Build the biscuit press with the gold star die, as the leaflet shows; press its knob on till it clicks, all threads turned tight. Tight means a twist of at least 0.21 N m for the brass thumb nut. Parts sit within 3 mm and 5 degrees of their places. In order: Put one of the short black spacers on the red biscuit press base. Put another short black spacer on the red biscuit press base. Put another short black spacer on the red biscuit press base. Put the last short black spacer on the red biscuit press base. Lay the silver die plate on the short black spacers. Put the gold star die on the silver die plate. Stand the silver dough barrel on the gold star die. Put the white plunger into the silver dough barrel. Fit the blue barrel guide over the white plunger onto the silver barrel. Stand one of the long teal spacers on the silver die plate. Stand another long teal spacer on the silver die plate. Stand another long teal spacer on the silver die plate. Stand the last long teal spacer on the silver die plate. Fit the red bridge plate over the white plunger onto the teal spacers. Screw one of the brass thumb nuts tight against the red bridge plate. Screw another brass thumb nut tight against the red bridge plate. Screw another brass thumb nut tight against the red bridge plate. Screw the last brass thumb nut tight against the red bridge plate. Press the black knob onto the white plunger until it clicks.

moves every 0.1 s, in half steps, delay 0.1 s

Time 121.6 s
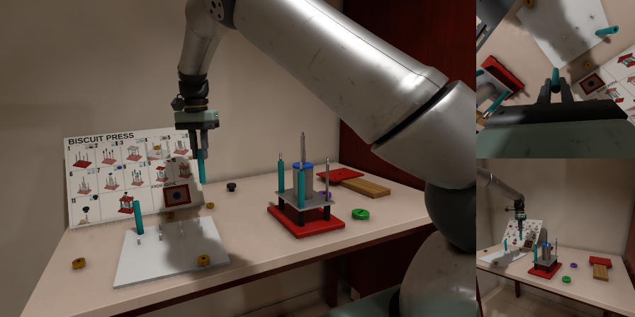C513 R476540438499600500403499524017e507461355

R593462521501492498500
R593462521500492500500
R594466522500490500500
R595468520500490500500
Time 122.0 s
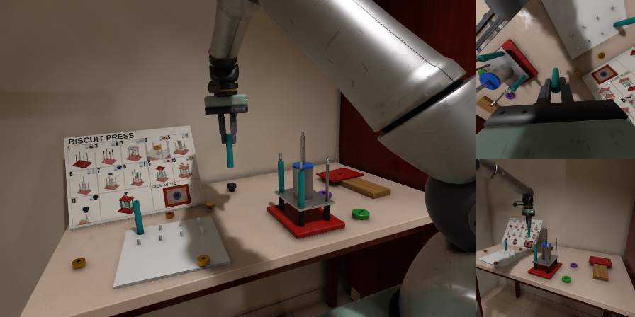C513 R494533442500600500402500518017e514456356

R593468519498492499500
R594470522499492497500e532490512
R594472522501492498500e532492512
R595474520500492500500e535492514
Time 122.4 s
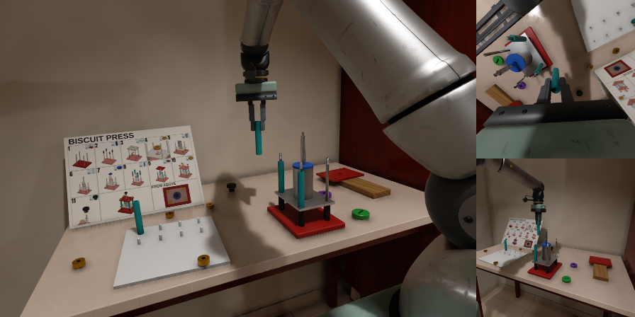C513 R515526447500600500401500511017e523452358

R599476522500492500500
R596482523500494500500
R589488520500496500500
R567498516
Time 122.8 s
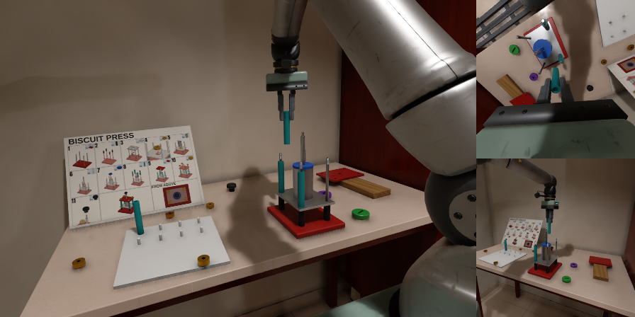C513 R539520452500600500400500505017e533451363

R543512511501498498500
R519524505
R506530500
R501520498
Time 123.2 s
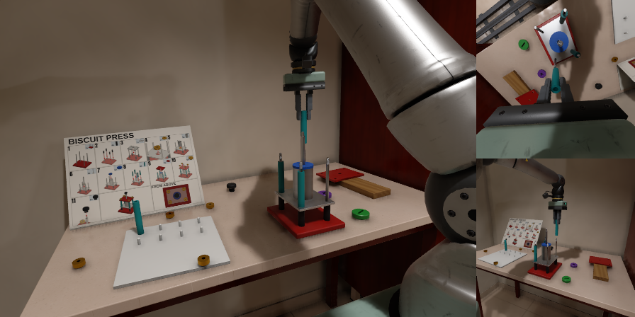C513 R547523454500600500400500503017e535452365

hold
hold
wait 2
R500506500
R501512498
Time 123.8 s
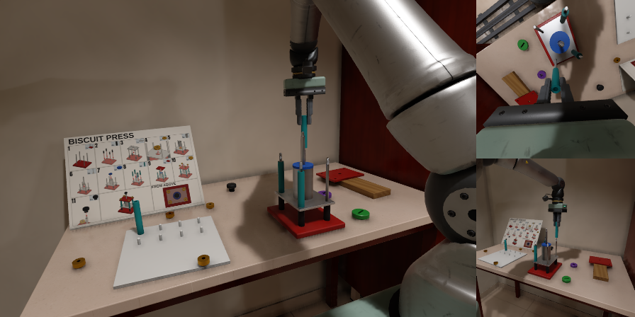C513 R547525454500600500400500503017e535452366

R501514498
R498512499
hold
R500502500
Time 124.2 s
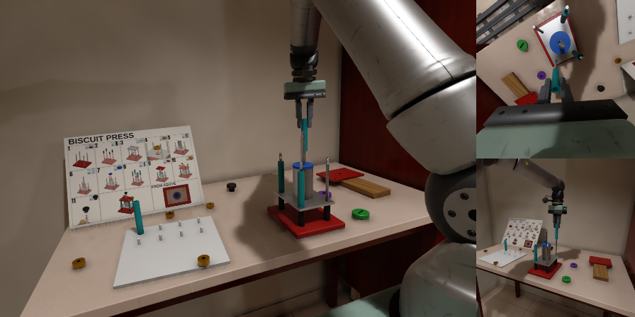C513 R547528454500600500400500503017e534452366

hold
hold
R500506504496500500500
R500514506491500501500
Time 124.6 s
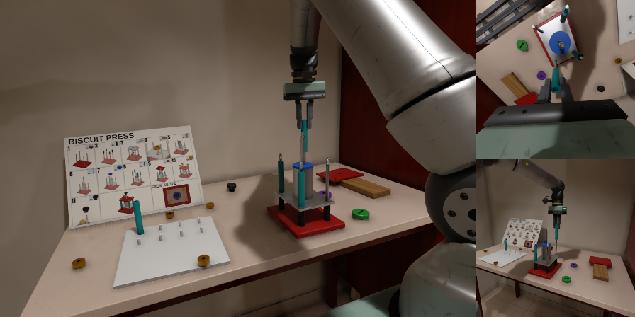C513 R547528454500600500400500503017e534452366

R500520506
R499518502
R500512500
hold
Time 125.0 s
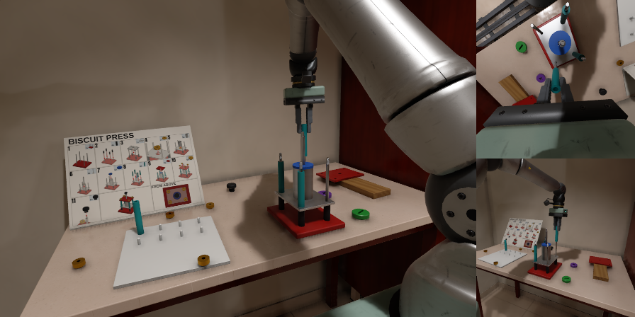C513 R547532455500600496400500503017e534455369

hold
hold
R501508498504500500500
R500520496508500501500
R500538496506500500500e490500494
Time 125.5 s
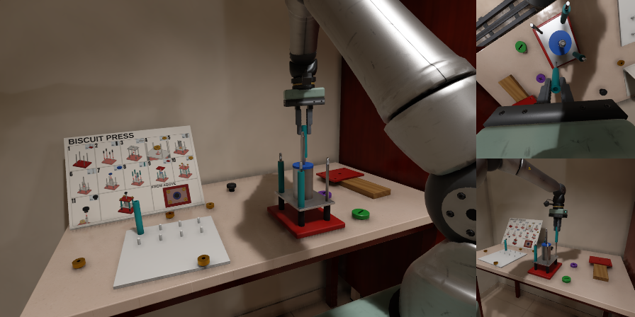C513 R547533454500600497400500503017e534454369

R499556497e486512508
R500570500e489518517
R500574500e489520522
R500564500e493518519
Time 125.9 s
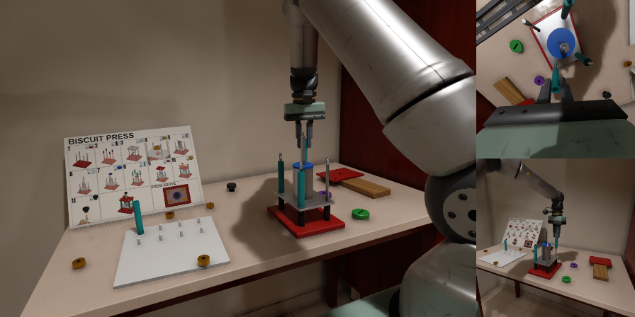C513 R547545454500600500400500503017e532456370

R500552500e494516515
R501534498
R500520500
R500508500
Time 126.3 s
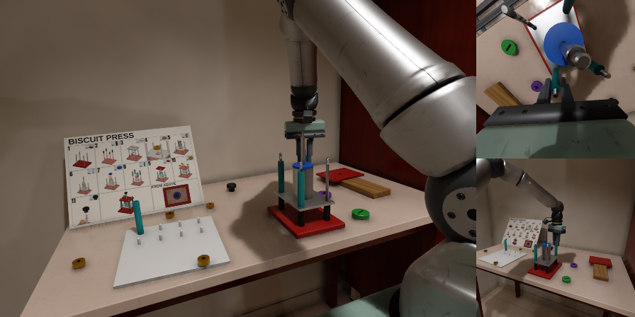C513 R547556454500600500400500503017e530460373

hold
hold
R500500500500500500513
hold
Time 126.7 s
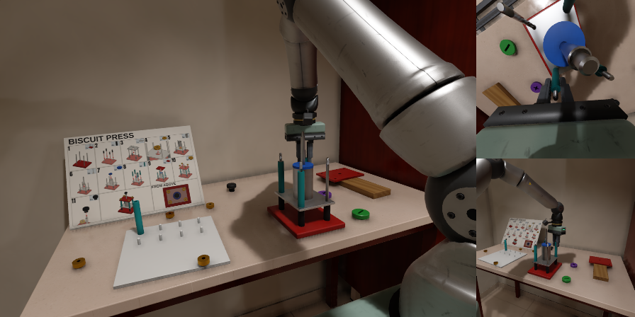C513 R547557454500600500400500503019e530460374

hold
hold
hold
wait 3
R500474500500500500510
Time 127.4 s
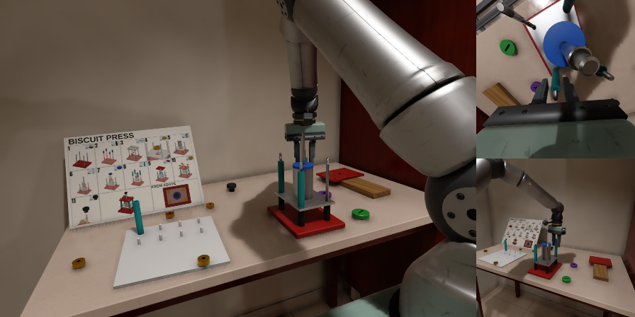C513 R547557454500600500400500503030e530460374

R500446500
R500432500
R498434499
R484450496
